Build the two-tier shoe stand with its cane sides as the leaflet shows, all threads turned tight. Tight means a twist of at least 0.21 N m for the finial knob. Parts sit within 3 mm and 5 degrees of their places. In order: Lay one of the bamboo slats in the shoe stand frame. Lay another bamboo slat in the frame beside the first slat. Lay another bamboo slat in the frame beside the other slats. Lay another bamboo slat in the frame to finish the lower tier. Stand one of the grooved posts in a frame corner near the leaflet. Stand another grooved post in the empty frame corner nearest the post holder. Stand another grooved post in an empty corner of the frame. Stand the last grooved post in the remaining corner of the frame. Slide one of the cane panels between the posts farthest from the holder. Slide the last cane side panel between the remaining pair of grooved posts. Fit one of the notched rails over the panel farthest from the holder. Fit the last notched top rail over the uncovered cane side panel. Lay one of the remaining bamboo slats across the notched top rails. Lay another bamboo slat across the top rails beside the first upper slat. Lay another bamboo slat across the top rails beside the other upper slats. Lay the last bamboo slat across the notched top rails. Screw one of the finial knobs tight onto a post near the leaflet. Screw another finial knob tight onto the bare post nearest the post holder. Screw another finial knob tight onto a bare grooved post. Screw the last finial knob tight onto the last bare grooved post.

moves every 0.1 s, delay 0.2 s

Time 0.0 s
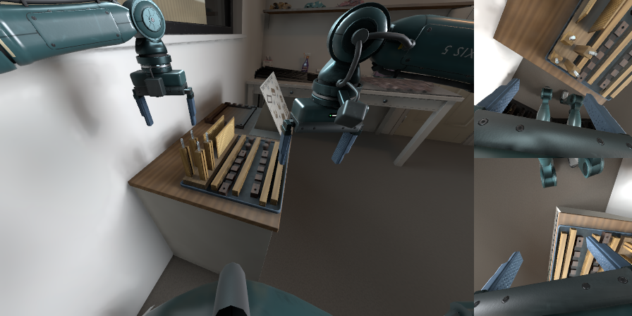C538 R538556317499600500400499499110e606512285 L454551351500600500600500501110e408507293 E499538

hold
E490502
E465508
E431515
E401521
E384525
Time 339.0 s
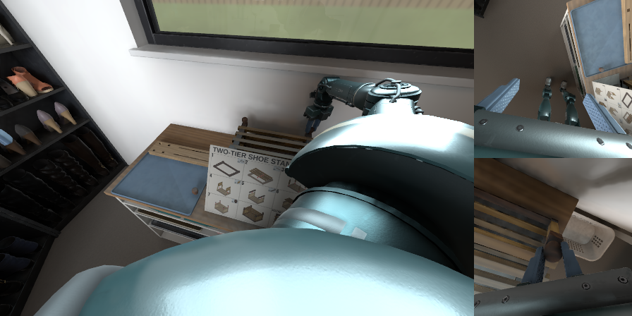C547 R590619405500600500599500511028e585546332 L384548294500600500575500566110e387503220 E458547

R501501501500559500500
R501501500500560500500
R500501500500560500500
R500501500500560500500
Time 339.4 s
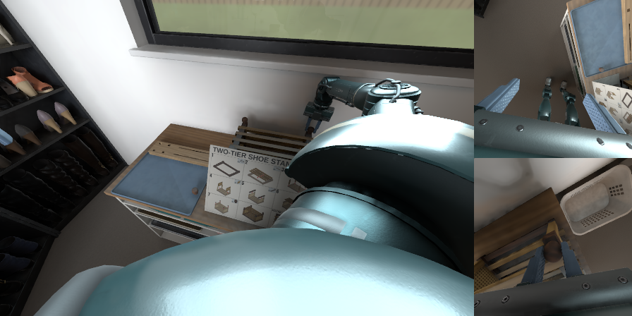C547 R590619405500600500571500430028e585546332 L384548294500600500575500566110e388503220 E458547

R500501500500560500500
R501501500500559500500
R501501500500559500500
R500501500500559500500
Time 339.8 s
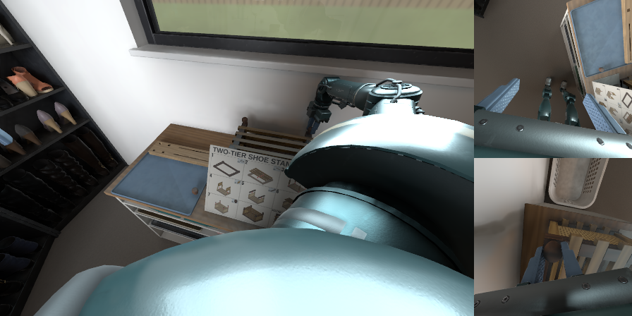C547 R590619405500600500490500400028e585546332 L384548294500600500575500566110e387503220 E458547

R500501500500559500500e500497501
R500501500500560500500
R500501500500556500510
R500501500500535500509
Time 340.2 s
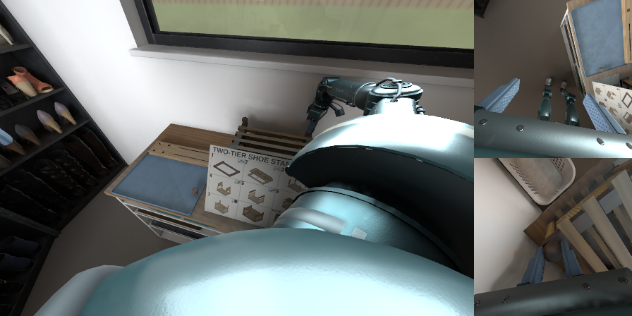C547 R590619405500600500411500454028e585546332 L384548294500600500575500566110e387503220 E458547

R500500500500512500500
hold
hold
hold
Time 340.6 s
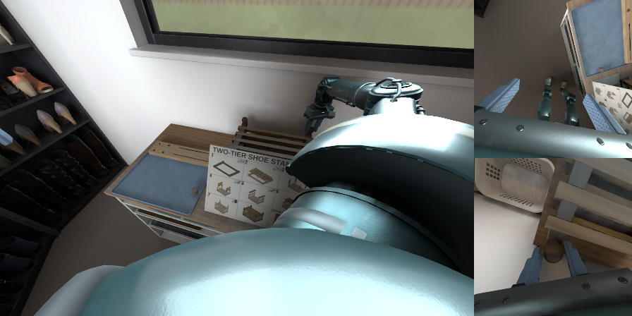C547 R590619405500600500404500473037e585546332 L384548294500600500575500566110e387503220 E458547

R500500500500475500500
R500500501500451500500
R501500500500441500500
R500500500500441500500
R500500500500440500500
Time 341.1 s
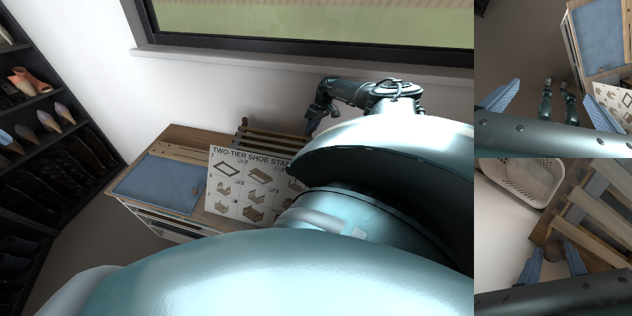C547 R590619405500600500426500433037e585546332 L384548294500600500575500566110e387503220 E458547

R500501500500440500500
R500501501500441500500
R500500501500441500500
R500500500500441500500
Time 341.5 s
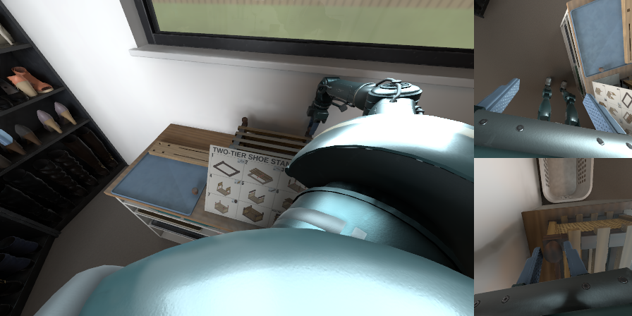C547 R590620405500600500517500402037e585546332 L384548294500600500575500566110e387503220 E458547

R500500500500441500500
R500500500500441500500
R500500500500441500500
R500500500500440500500
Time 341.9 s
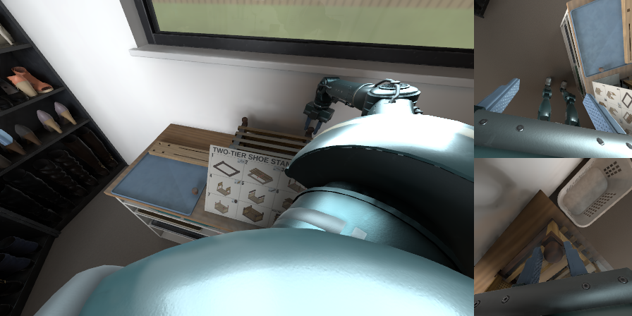C547 R590619405500600500581500442037e585547332 L384548294500600500575500566110e387503220 E458547

R500500500500440500500
R500500500500441500500
R500500500500441500500
R500500500500441501500
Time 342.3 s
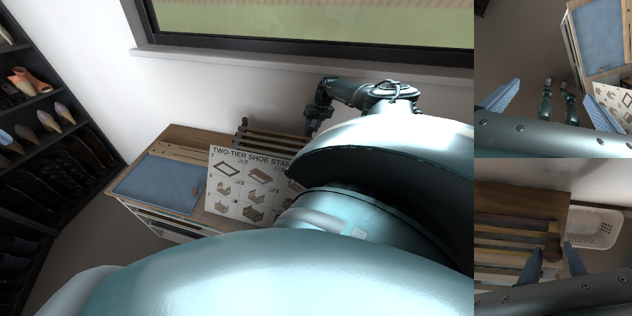C547 R590620405501600500596499527037e585547332 L384548294500600500575500566110e387503220 E458547

R500500500500440501500e500496500
R499500500500440500500
R500499500500441500500
R500500499500441500500
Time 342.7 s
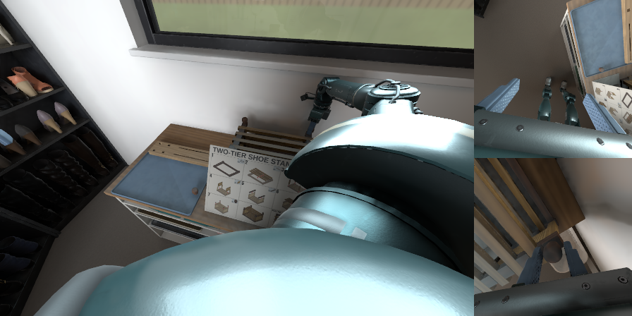C547 R590620405500600500539500592037e585546332 L384548294500600500575500566110e387503219 E458547

R500500500500445500463
R500500500500465500500
hold
hold
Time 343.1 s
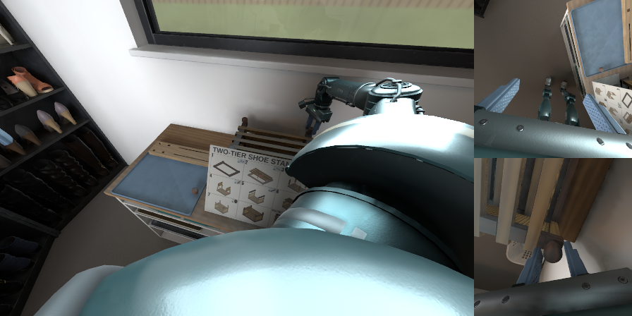C547 R590619405500600500460500591031e585546332 L384548294500600500575500566110e387503220 E458547

R500500500500504500500
R500501500500525500500
R500501500500547500500
R500501500500557500500
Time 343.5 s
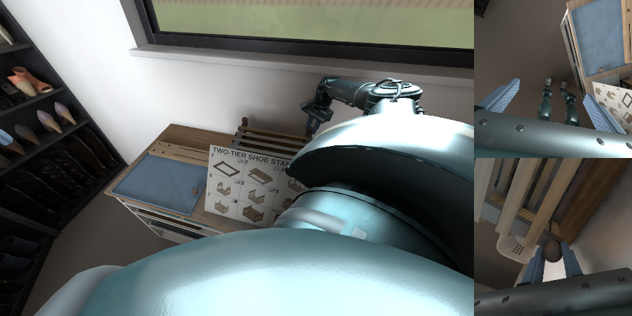C547 R590619405500600500461500592028e585546332 L384548294500600500575500566110e387503220 E458547

R500501500500559500500
R500501500500560500500
R500501501500560500500
R500501501500560500500
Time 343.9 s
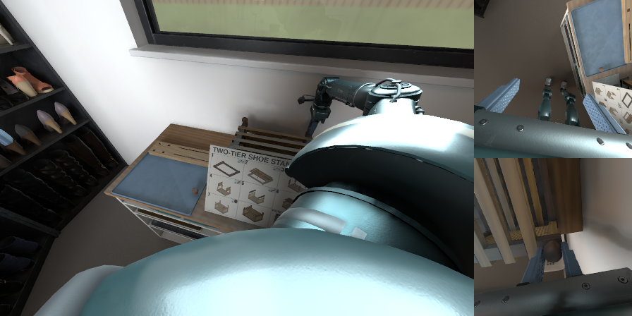C547 R590619405500600500544500590028e585546332 L384548294500600500575500566110e387503220 E458547

R500501501500559500500
R500501500500559500500
R500501500500559500500
R501501500500560500500
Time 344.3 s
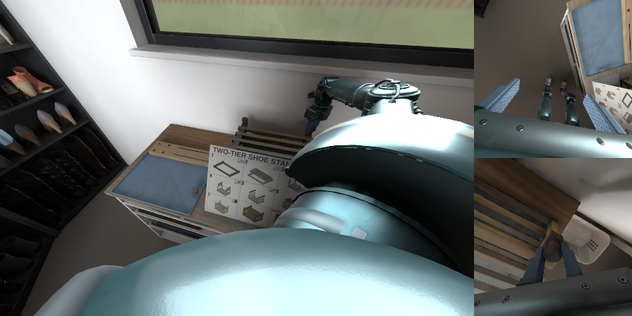C547 R590619405500600500597500523028e585546332 L384548294500600500575500566110e387503220 E458547

R501501501500560500500
R501501500500560500500
R500501500500560500500
R500501500500560500500
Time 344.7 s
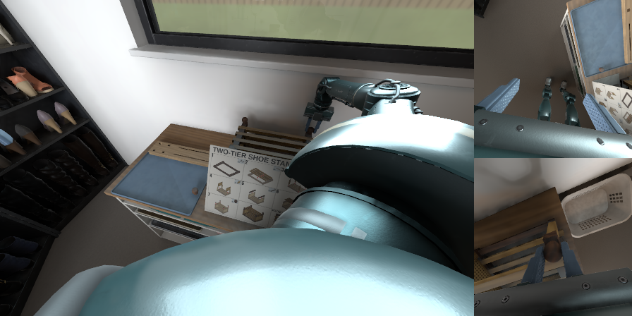C547 R590620405500600500579500438028e585547332 L384548294500600500575500566110e387503220 E458547

R500501500500559500500
R501501500500559500500
R501501500500560500500
R500501500500560500500
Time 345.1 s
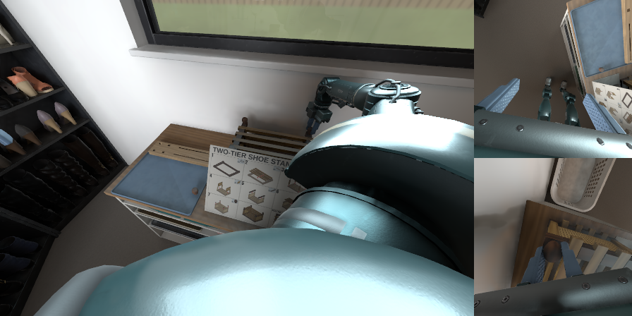C547 R590620405500600500502500400028e585546332 L384548294500600500575500566110e387503220 E458547

R500501500500559500500e500497502
R500501500500559500500
R500500500500556500510
R500500500500535500509
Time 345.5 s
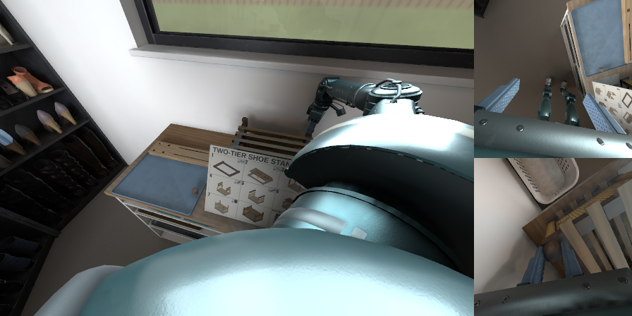C547 R590620405500600500423500436028e585546332 L384548294500600500575500566110e387503220 E458547

R500500500500513500500
R500500500
hold
hold
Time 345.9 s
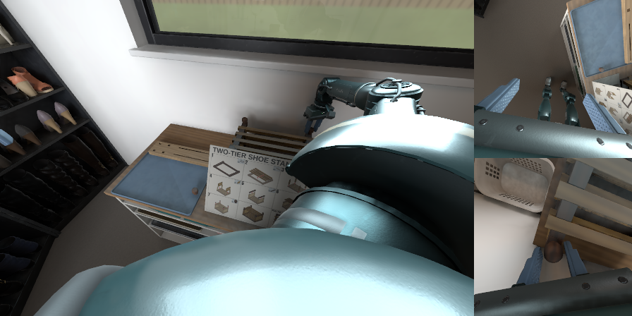C547 R590620405500600500404500474037e585546332 L384548294500600500575500566110e387503220 E458547

R500500500500475500500
R500500500500451500500
R500500501500442500500
R500500501500441500500
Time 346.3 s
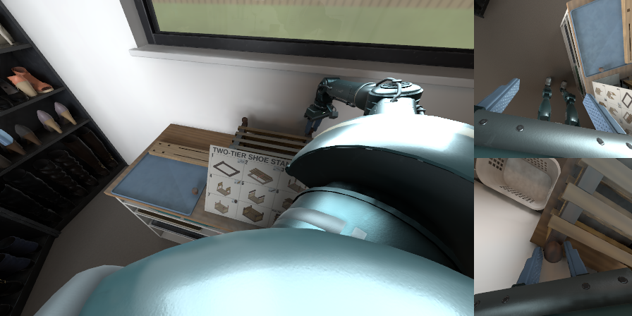C547 R590620405500600500419500442037e585546332 L384548294500600500575500566110e387503220 E458547

R500500500500441500500
R500500500500441499500
R500500500500442499500
R500500500500442500500
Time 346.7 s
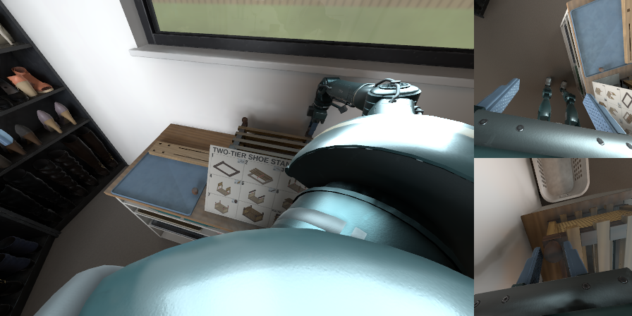C547 R590620405501600500505500400037e585546332 L384548294500600500575500566110e387503220 E458547

R500500500500441501500
R500500500500441500500
R500500501500441500500
R500500501500441500500
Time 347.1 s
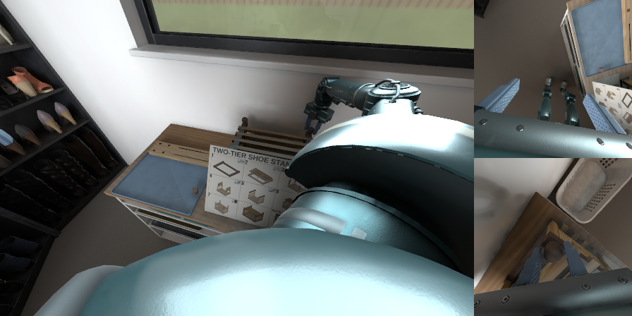C547 R590620405500600500573500431037e585546332 L384548294500600500575500566110e387503220 E458547

R500501500500442500500
R500500500500441500500
R500500500500441500500
R500500500500441500500
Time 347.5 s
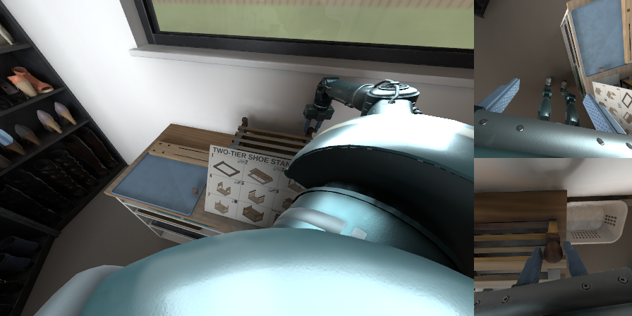C547 R590620405501600500599500513037e585547332 L384548294500600500575500566110e387503219 E458547

R500500500500442500500
R500500499500442500500
R500500499500441501500
R500500500500441501500e500496500
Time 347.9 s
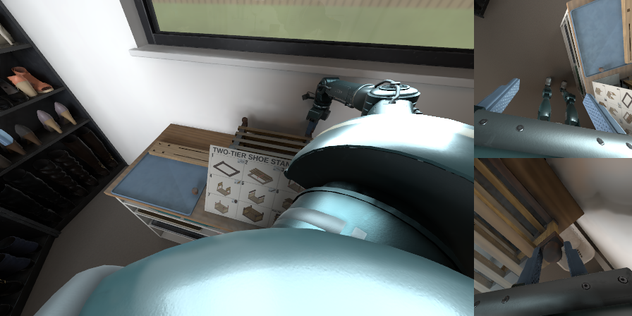C547 R590620405501600500544500590037e585547332 L384548294500600500575500566110e387503219 E458547

R500500500500441500500
R500499500500442500500
R500500499500442500500
R500500500500441500500
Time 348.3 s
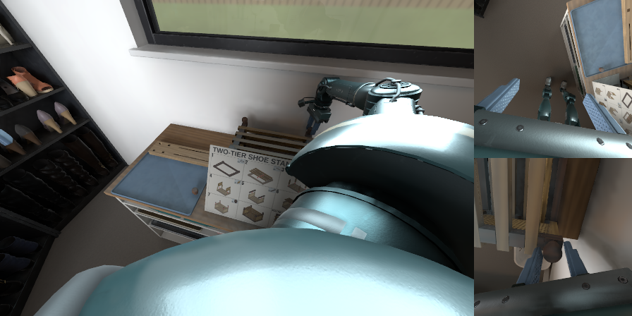C547 R590620405500600500469500595037e585546332 L384548294500600500575500566110e387503220 E458547

R500500500500441500500
R500501500500445500463
R500500500500466500500
R500500500500488500500
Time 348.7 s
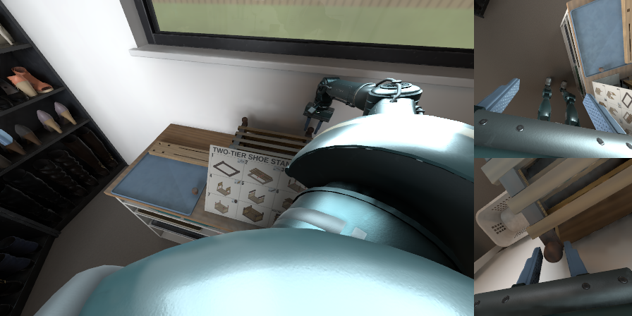C547 R590620405500600500408500539037e585546332 L384548294500600500575500566110e387503220 E458547

R500500500
hold
hold
hold
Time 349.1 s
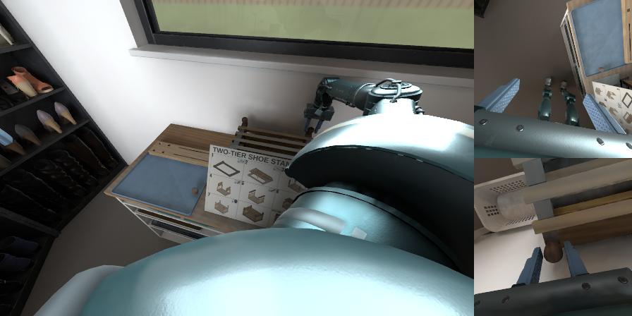C547 R590620405500600500404500529034e585546332 L384548294500600500575500566110e387503220 E458547

hold
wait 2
R500500500500524500500
R500501500500549500500
R500501500500558500500
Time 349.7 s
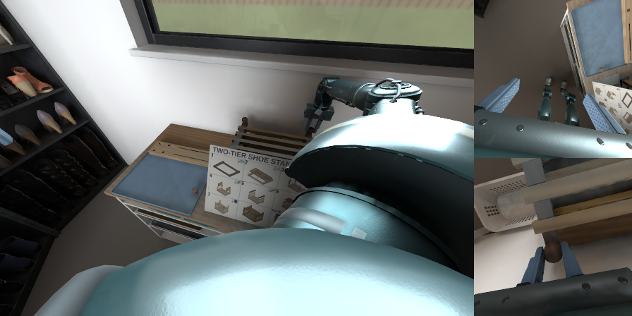C547 R590620405500600500405500533028e585546332 L384548294500600500575500566110e387503220 E458547

R500501500500558500500
R500501500500558500500
R500501500500559500500
R500501501500559500500
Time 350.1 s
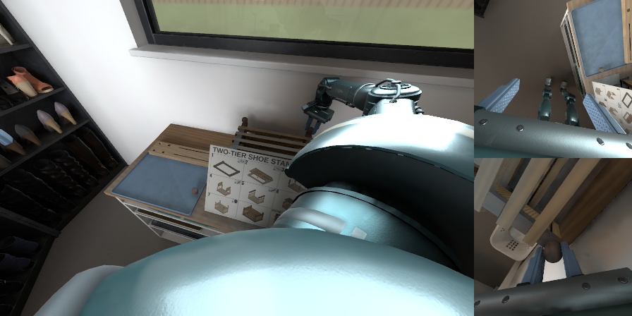C547 R590620405500600500463500593028e585546332 L384548294500600500575500566110e387503220 E458547

R500501501500559500500
R500501501500559500500
R500501500500558500500
R500501500500558500500
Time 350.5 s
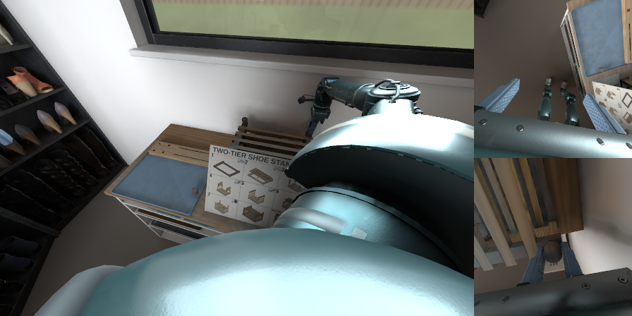C547 R590620405500600500548500588028e585547332 L384548294500600500575500566110e387503220 E458547

R500501500500559500500
R500501501500559500500
R500501501500559500500
R500501500500559500500
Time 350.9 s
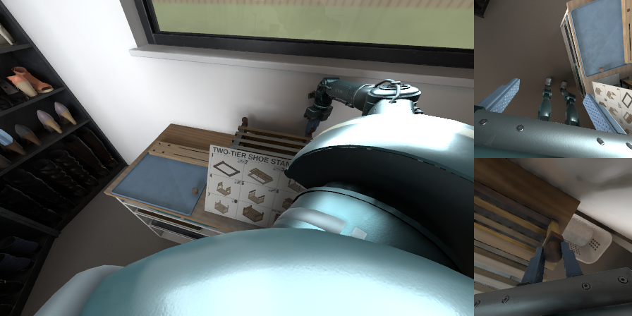C547 R590620405500600500598500519028e585547332 L384548294500600500575500566110e387503220 E458547

R501501500500559500500
R501501500500559500500
R500501500500559500500e500497501
R500501500500559500500
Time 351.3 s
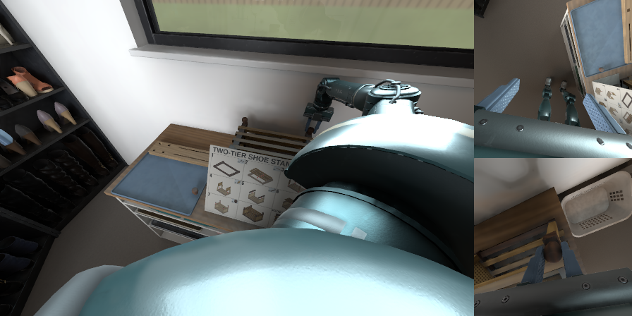C547 R590620405500600500577500436028e585547332 L384548294500600500575500566110e387503220 E458547

R500501500500558500500
R500501500500558500500
R501501500500559500500
R501501500500559500500
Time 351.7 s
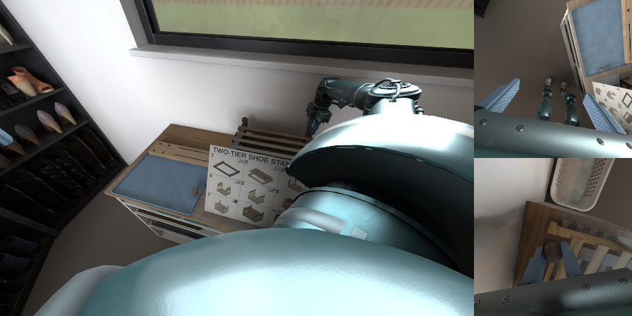C547 R590620405500600500500500400028e585546332 L384548294500600500575500566110e387503220 E458547

R500501500500559500500
R500500500500559500500
R500500500500555500510
R500500500500534500509
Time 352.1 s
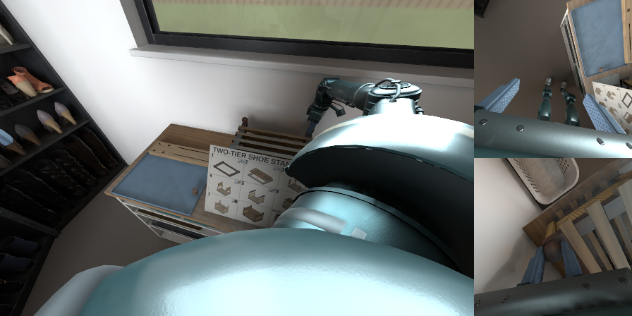C547 R590620405500600500423500436028e585546332 L384548294500600500575500566110e387503220 E458547

R500500500500512500500
hold
hold
R500500500500500500500
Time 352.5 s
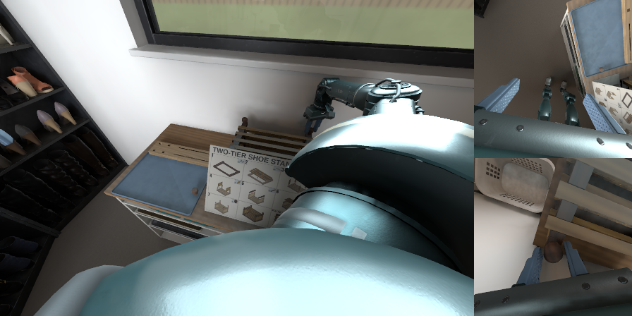C547 R590620405500600500404500473037e585546332 L384548294500600500575500566110e387503220 E458547

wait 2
R500500500500475500500
R500500501500451500500
R500500501500442500500
R500500500500442500500
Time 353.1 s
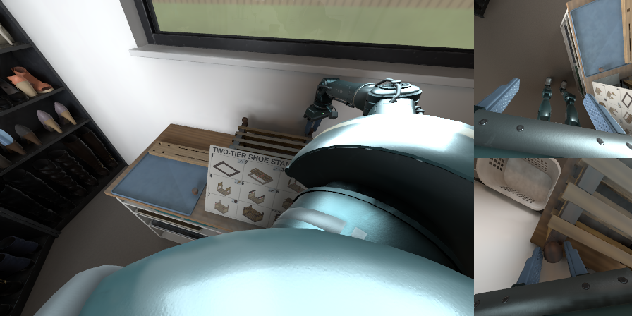C547 R590620405500600500419500441037e585546332 L384548294500600500575500566110e387503220 E458547

R501500500500441500500
R501500500500441500500
R500500500500441500500
R499500500500441500500
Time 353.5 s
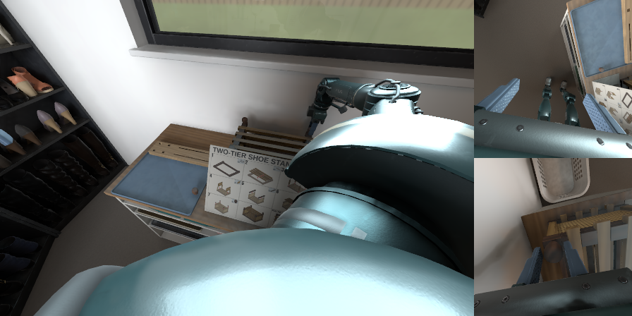C547 R590620405500600500493500400037e585547332 L384548294500600500575500566110e387503220 E458547

R500500500500441500500
R500500501500441500500
R500500501500442500500
R499500500500442500500e500496501
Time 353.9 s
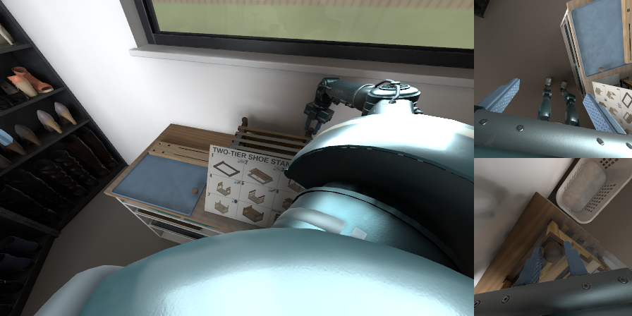C547 R590620405500600500573500432037e585547332 L384548294500600500575500566110e387503220 E458547

R500500499500442500500
R500499500500441500500
R500500500500441500500
R499501500500441500500
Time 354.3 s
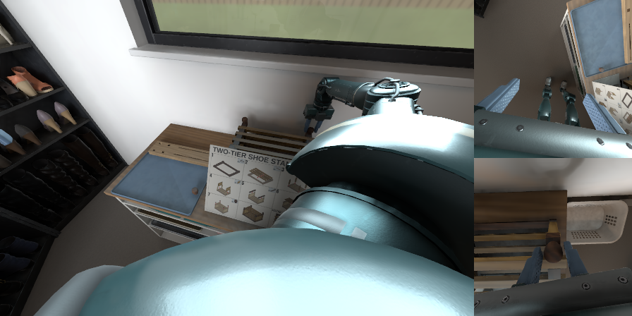C547 R590620405501600500597499524037e585546333 L384548294500600500575500566110e387503220 E458547

R500500500500442500500
R501500500500442500500
R501500500500441500500
R500500500500441500500
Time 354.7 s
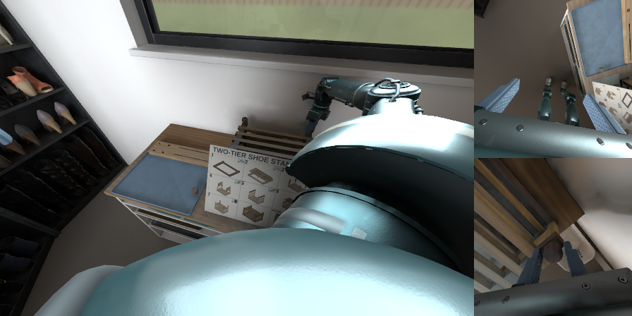C547 R590620405501600500544500590037e585546332 L384548294500600500575500566110e387503220 E458547

R500500500500441500500
R500500499500442500500
R500500500500442500500
R500500500500441500500
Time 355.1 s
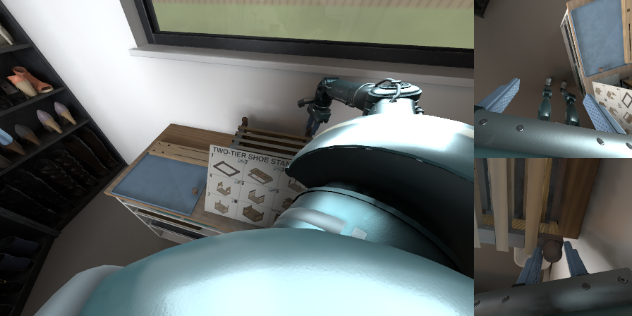C547 R590620405501600500469500595037e585546332 L384548294500600500575500566110e387503220 E458547

R500500500499441500500
R500500500499446500463
R500500500500466500500
R500500499500487500500
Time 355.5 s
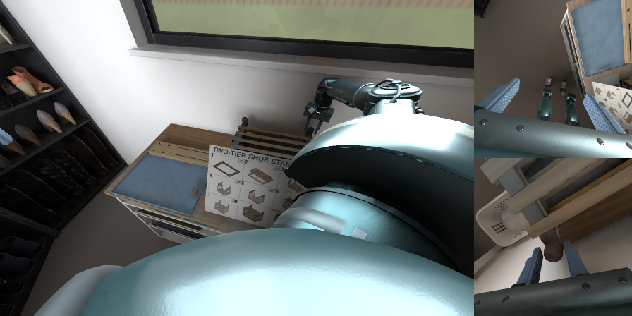C547 R590620405500600500408500539035e585547332 L384548294500600500575500566110e387503220 E458547

R500500500
R500500500
hold
hold
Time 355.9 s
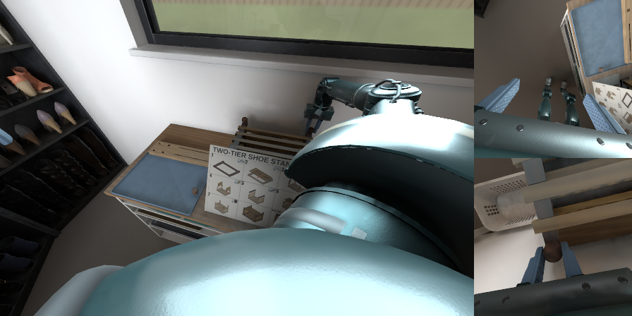C547 R590620405500600500404500528028e585546332 L384548294500600500575500566110e387503220 E458547

R500500500500525500500
R500501500500549500500
R500501500500558500500
R500501500500558500500
R500501500500559500500
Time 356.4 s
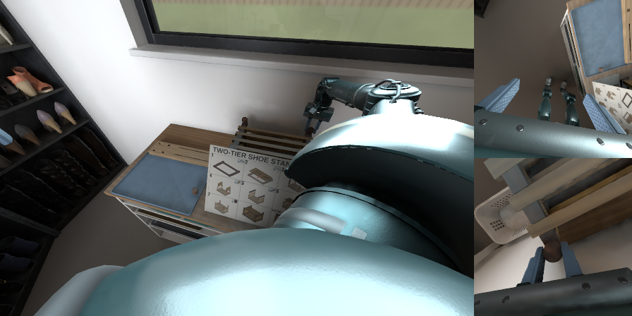C547 R590620405500600500427500568028e585547332 L384548294500600500575500566110e387503220 E458547

R499501500500559500500
R499501500500559500500
R500501501500559500500
R500501501500559500500
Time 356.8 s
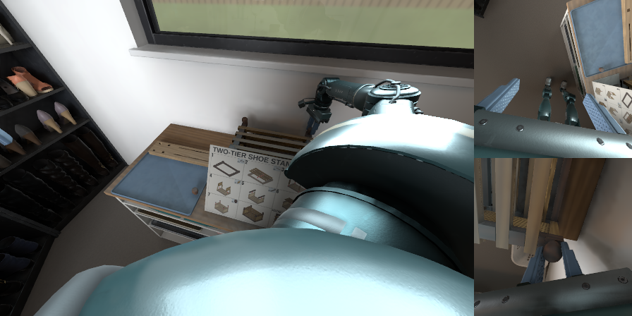C547 R590620405500600500517500599028e585547332 L384548294500600500575500566110e387503220 E458547

R500501501500558500500e499496500
R500501500501559500500
R500501501500559500500
R500501501500559500500
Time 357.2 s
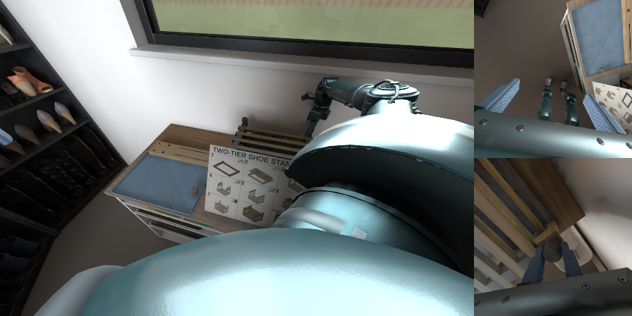C547 R590620405500600500581500559028e585546333 L384548294500600500575500566110e387503220 E458547

R500501501500559500500
R501501500500559500500
R501501500500559500500
R501501500500558500500
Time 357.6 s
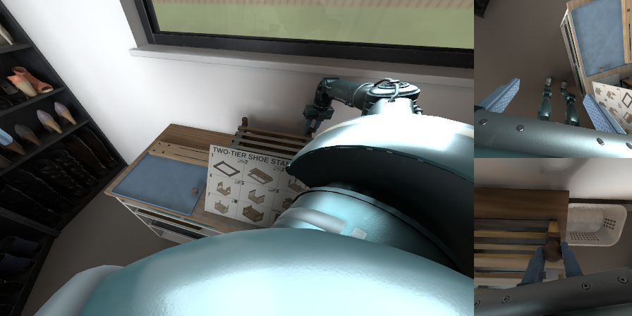C547 R590620405500600500597500475028e585546333 L384548294500600500575500566110e387503220 E458547

R501501500500559500500
R501501500500559500500
R500500500500559500500
R500500500500559500500
